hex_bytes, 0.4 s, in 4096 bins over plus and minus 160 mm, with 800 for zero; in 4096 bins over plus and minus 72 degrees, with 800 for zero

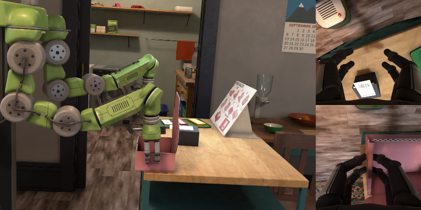R 8 466 1357, 8 99 10, -5 -10 99, 4, tips 18 -9 146, 18 10 146, -18 9 146, -18 -10 146. L -37 392 1861, -1 100 -1, 34 1 94, 72, tips 18 44 147, 18 -44 146, -18 -44 147, -18 44 146. Base. Camera 1364, 1 18 98, 100 -6 0

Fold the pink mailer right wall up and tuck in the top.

800804800800800800FFF800800800800800800800800800800800800A4EBB784E8047FB8D16CE800800800800800800800800800800800800800800800
